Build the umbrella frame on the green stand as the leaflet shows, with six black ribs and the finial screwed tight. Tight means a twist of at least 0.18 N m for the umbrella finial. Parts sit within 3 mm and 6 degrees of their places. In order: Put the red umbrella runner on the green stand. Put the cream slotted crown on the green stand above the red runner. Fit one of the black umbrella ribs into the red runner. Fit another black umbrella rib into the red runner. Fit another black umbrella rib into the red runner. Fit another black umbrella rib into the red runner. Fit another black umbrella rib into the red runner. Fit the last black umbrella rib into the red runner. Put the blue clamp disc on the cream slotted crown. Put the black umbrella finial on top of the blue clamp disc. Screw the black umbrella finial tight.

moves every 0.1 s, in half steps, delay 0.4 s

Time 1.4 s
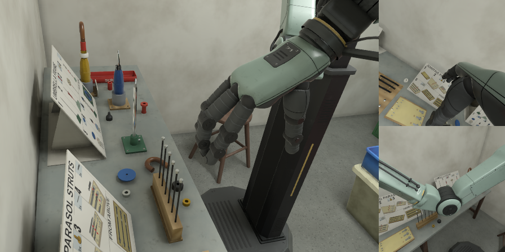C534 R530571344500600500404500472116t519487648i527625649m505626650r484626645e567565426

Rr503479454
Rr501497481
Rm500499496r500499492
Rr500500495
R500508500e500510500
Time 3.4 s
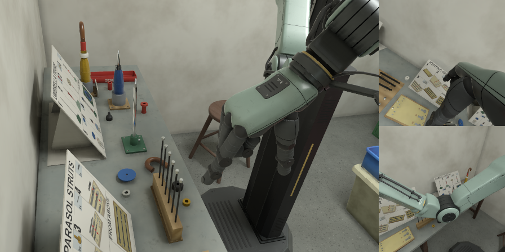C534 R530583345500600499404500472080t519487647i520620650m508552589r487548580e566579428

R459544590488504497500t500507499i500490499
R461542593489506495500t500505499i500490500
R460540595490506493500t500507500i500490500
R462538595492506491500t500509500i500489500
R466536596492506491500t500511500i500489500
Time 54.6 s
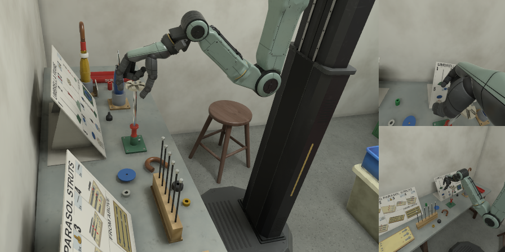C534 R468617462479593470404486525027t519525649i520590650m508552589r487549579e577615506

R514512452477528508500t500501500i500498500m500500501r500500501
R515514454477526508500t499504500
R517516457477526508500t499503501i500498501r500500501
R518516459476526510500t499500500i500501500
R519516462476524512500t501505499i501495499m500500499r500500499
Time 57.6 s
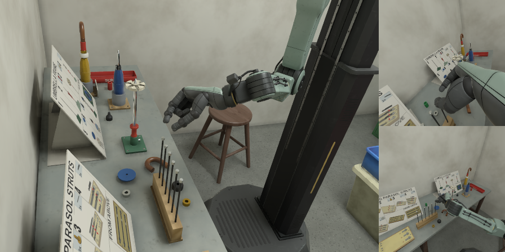C534 R500625439439563452438499579009t519537649i521575650m508552589r487549580e601615514

R497508497
R497508497
R497510497
R497510497
R496508499
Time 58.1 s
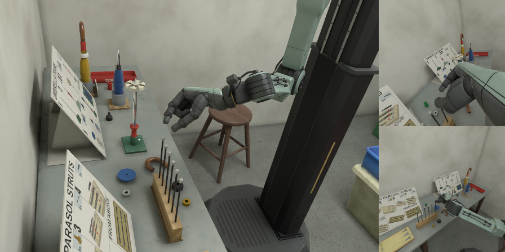C534 R500626438439563452438499579009t519537649i521575650m508552589r487549580e601615513

R496508499
R497510497
R497510497
R497510497
R497508497
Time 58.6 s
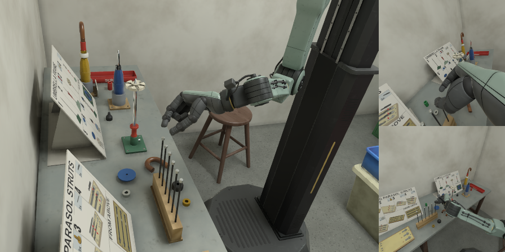C534 R499629438439563452438499579009t519537649i521575650m508552589r487549580e600615513

R496508499
R496510499
R497510497
R497508497
R494508498
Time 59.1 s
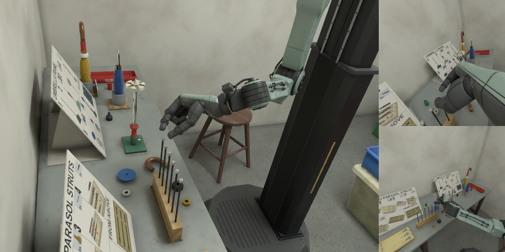C534 R498631437439563452438500579009t519537649i521575650m508552589r487549580e600615512

R494510498
R497510497
R497508497
R497508497
R496508499
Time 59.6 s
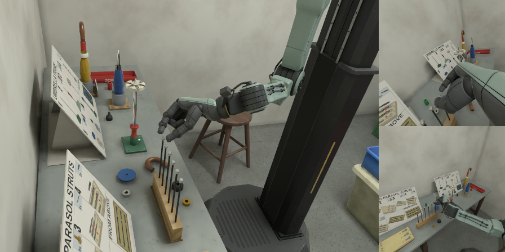C534 R496634436439563452438499579009t519537649i521575650m508552589r487549580e600615512

hold
hold
R500500500
hold
hold
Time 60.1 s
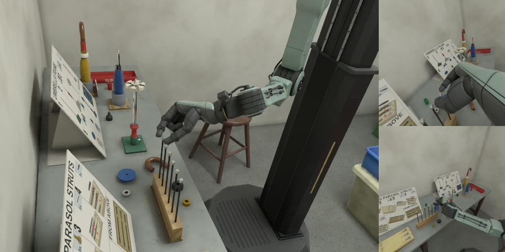C534 R495636436439563452438499579009t519537649i521575650m508552589r487549580e599615511

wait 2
R501500498t500504500i500497500
R501502498498500499500t500506500i500496500
Ri500496500
Rt500505500i501495500
Rt500504500i501496500
Rt500504500i501495500
Rt500502499i500498499
R500494500t500505498i500495498m500500499r500500498
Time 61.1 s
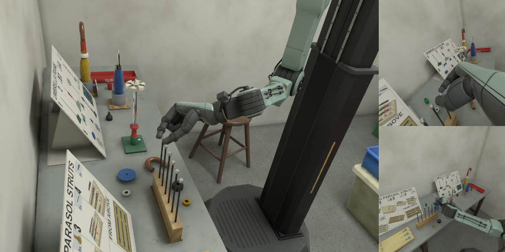C534 R495637435439563452438500579000t519542649i521571650m508552589r487549580e599615511

R500466500t501509497i501492497m500500496r500500496
R499438504500502500500t501510497i501491497
R493432525501510498500m500500496r500500496
R485442552501518498500i501491497m500500496r500500497
R476464576500524500500m500500496r500500497
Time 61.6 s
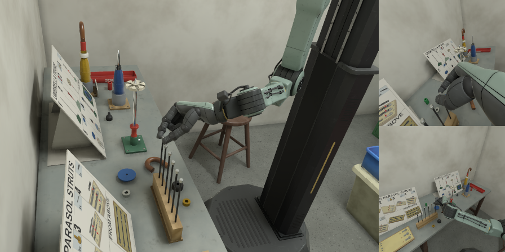C534 R495633435439563452438500579000t519544648i522569650m508552588r487549578e599615511

R471484594500530500500m500500496r500501497
R471494600500530500500
R471496602500530500500m500500496r500501497
R471498602500532500500
R472498598500532500500m500500497r500501497
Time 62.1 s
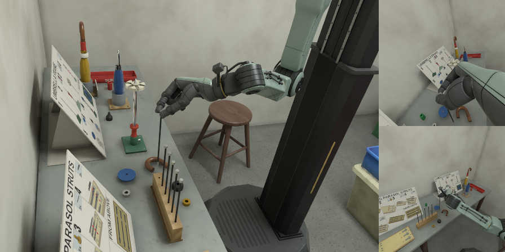C534 R490621452432563463453501588000t519545648i522568650m508553582r487549572e598615510

R473498592500530500500m500501498
R474498584501530498500
R473498565501524498500m500501499r500501499
R475500543502516501500
R484500520
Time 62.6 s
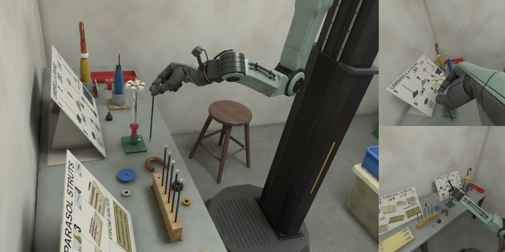C534 R483620479425563482479503598000t519545648i522568650m508553577r487551568e598615511

hold
hold
hold
hold
hold
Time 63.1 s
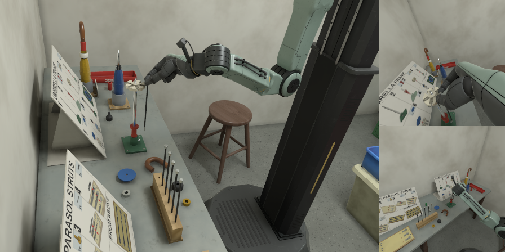C534 R477619490423564491491502600000t519545648i522568650m508554576r487551567e595615509

hold
R494500500
R489500501499500498500
R487502501
R487502501
R487502501
R487502501
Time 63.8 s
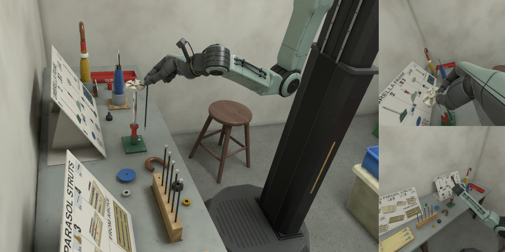C534 R477620490424564492491502600000t519545648i522568650m508554576r487551567e594615508

R491504502
R493504502
R496502501
hold
hold
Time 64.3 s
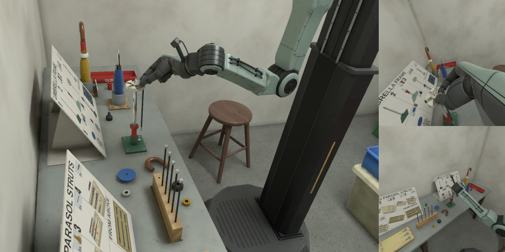C534 R473620490424565491491503600000t519545648i522568650m508554576r487551567e591615507

R500502500t501507498i501493498
Rt500502499i500498499
R500502500t500499500i500501500
hold
Rt500499500i500501500
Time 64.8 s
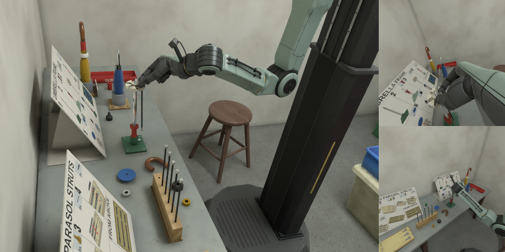C534 R473621490424565491491503600000t519545648i522568650m508554576r487551567e591615507

Ri500501500
Rt500497500i499503500
R502496499t500494500i499505500m500499503r500499503
R507480491502496501500i499505500m500498505r500497507
R512464481502488501500m500499509r500497508
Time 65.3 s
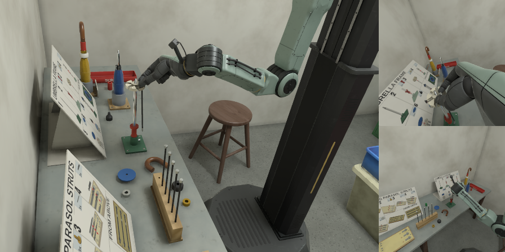C534 R472621490424565491491503600000t519543648i522570650m508554576r487551567e591615507

R521472462502478499500r500498508
R528490446502470499500t501499500m500501505r500500505
R529504435502466499500m500500503r500500503
R529512429501464498500m500500503r500500502
R530520423501464498500
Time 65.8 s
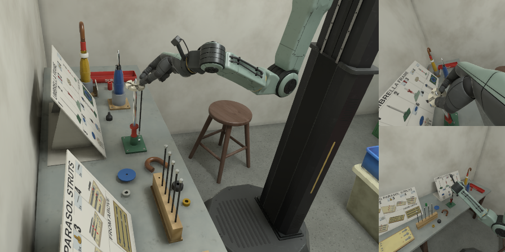C534 R474616487425565487485502599008t519537648i521576650m508552583r487548575e593615508

R530526419501466498500m500500502
R529528415501466498500
R529528413501466496500
R531526413501466496500
R531526415501464496500
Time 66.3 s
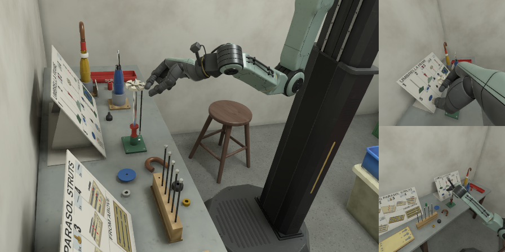C534 R483619467433567466455500589009t520536648i521576650m508553588r487548580e600615512

R531526421501464498500
R529526429498464499500
R524528438498468499500
R519530449498472499500
R510532463498478499500
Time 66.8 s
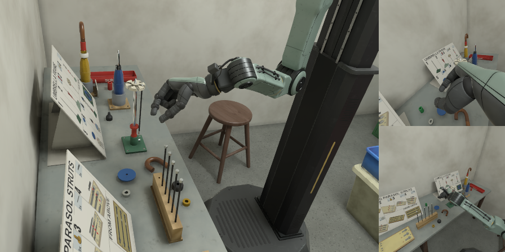C534 R492626443449569449429500570009t520536648i521576650m508552589r487548580e601615513

R503532474498484501500
R501520488
R501508498500498500500
hold
hold
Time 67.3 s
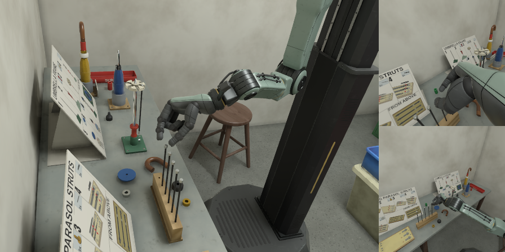C534 R498634428463569437414500550009t520536648i521576650m508552589r487548580e602615515

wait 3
Rt500503500i500497500
R501502498t500504500i501496500
Rt500504500i501496500
Rt500504500i501496500
Rt500504500i500496500
Ri500496500
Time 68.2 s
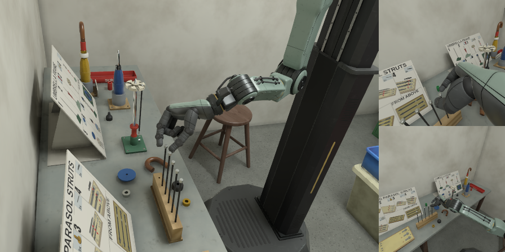C534 R498636427464568436413500549007t520538648i521575650m508552589r487548580e602615515

Rt499504500i500496500
R499494502t500501500i500499500
R500468500t500505498i501495498m500500499r500500498
R497438503t501508497i501491497m500500496r500500496
R484428518500508500500t501509497
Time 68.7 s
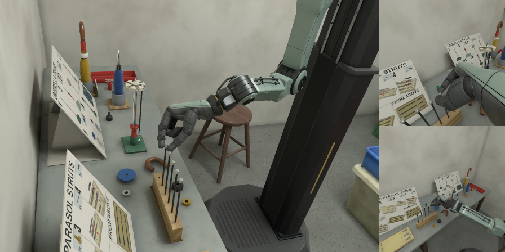C534 R498636427464568436413500549000t520543649i522569650m508552589r487548580e602615515

R469436541500518500500t501509497i501491497m500500496r500500496
R454456560498526501500m500500496r500500497
R443474575498532501500m500500496r500500497
R441484581500536500500m500500496r500501497
R439488580500536500500
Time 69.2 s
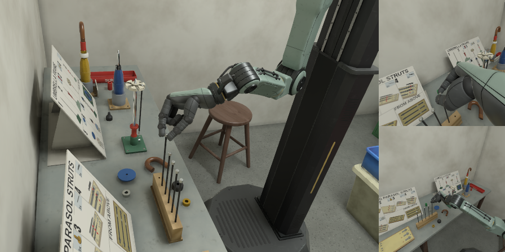C534 R495624430462568438415500552000t520544648i522568650m508553586r487548576e600615512

R439488580499532502500m500500496r500501497
R439484580501530502500
R441482583502530501500m500500497r500501497
R441480583500528500500m500501498
R441482583500528500500
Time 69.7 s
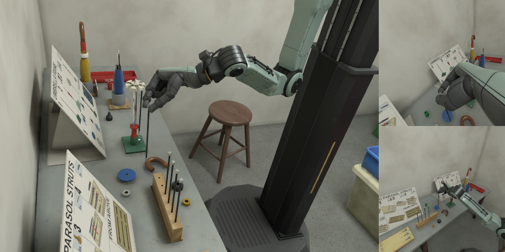C534 R479617451445567450434501575000t519544648i522568650m508553580r487549571e595615508

R443486583500532500500t502509498r500502499
R450496579500534500500
R460508574501536498500
R477520558501536498500
R490530541498532499500
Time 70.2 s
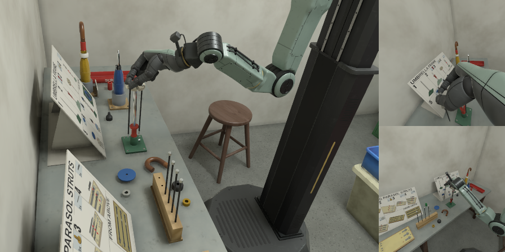C534 R463612475434567466456501590000t519544648i522568650m509554576r487550568e584614504

R504532524501526498500
R513526512501518498500
R512516503
R504506501501504498500
hold
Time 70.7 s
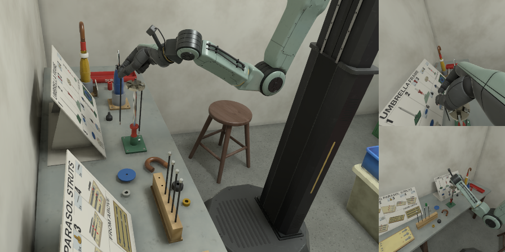C534 R455617492427567486485503599000t520544648i522568650m509554576r487552567e577612502

R498500499500500500500
hold
hold
hold
R504498499501500498500
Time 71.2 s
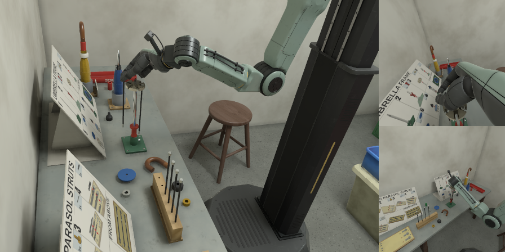C534 R457620493427568492491503600000t520544648i522568650m509554576r487552567e578612502

R509498498499500496500
R511498497
R513500498
R513502499
R511504499
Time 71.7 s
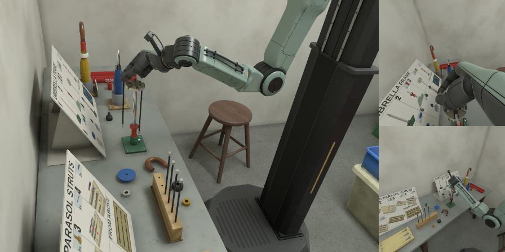C534 R458619493428569491491503600000t520544648i522568650m509554576r487552567e578612502

R509504498
R507504498
R504504499
hold
hold
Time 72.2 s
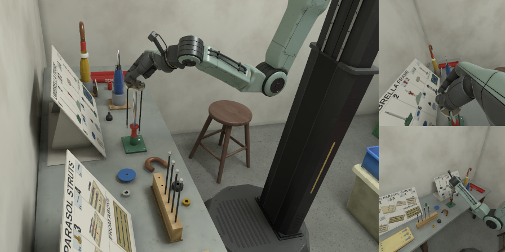C534 R461620492429569491491503600000t520544648i522568650m509554576r487552567e580613502

hold
Rt501505499i501495499
R500502500t499500500i500499500
Rt500499500i500501500
hold
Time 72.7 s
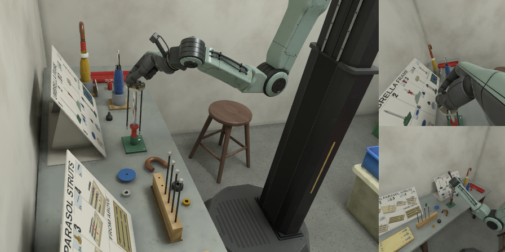C534 R462621492429569491491503600000t520544648i522568650m509554576r487552567e581613503

Rt501499500i500501500
Ri500501500
Rt500495500i499505500m500500501r500500501
R501496498t500495500i499506500m500501504r500498505
R502478486502494501500m500500506r500499506
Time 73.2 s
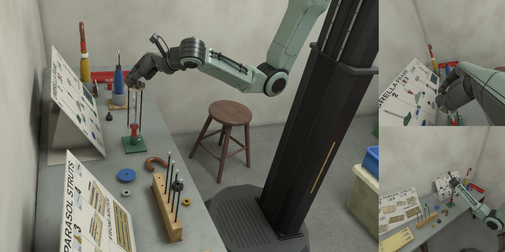C534 R462621492429569491491503600000t519542649i522569650m509554576r487552567e581613503

R503462470501486502500t500498500m499499509r500499506
R511468447501476502500r500499506
R521486427501466502500m499501504r500498505
R533504414501464502500m500500503r500498504
R544514411501464502500
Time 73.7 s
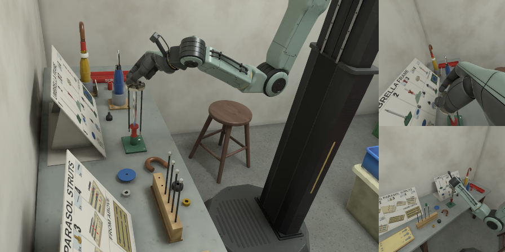C534 R462618490429569489488503599009t519537649i521576650m509554581r487551573e581613502

R554518414499468502500m500499503
R559524417498470499500r500500501
R559526419498470499500
R559526419500470500500
R559526417500470500500
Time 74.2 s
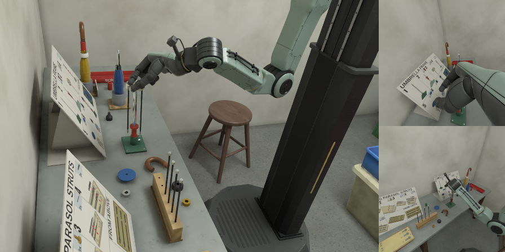C534 R471617468434568470459500591009t519537649i521576650m508553588r487548579e590614505

R557526417498468499500
R555528416498466499500
R551530417500466500500
R545534422500466500500
R537538429500470500500
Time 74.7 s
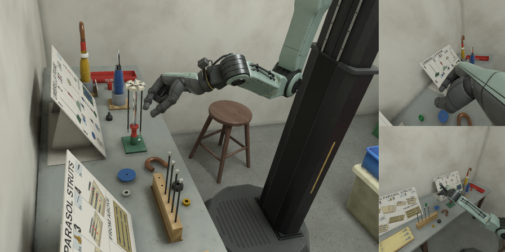C534 R487623444444568453436500577009t519537649i521576650m508553589r487548580e597615509

R523538448500478500500
R511536468498486499500
R502522484
hold
R500500500
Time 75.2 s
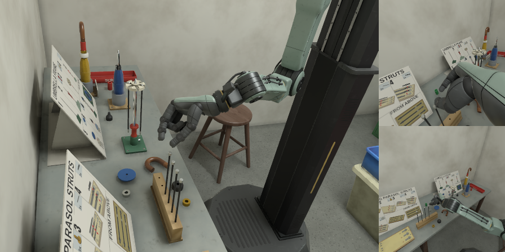C534 R500632422459568439417499555009t519537649i521576650m508553590r487548580e599615511

hold
hold
hold
hold
R499502502502500501500t500504500i500496500
R498504501t500505500i501494500
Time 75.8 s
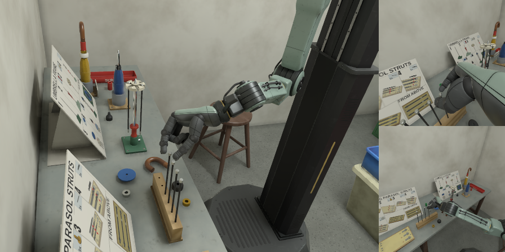C534 R501636419462568437414500552009t519537649i521576650m508553590r487548580e599615511

Rt500505500i501494500
Rt500505500i501494500
Rt500504500i501494500
Rt500505500i501494500
Rt500503498i500496498
R500496500t501507497i501493496m500500497r500500497
R500470500t501511496i501490495m500500496r500500496
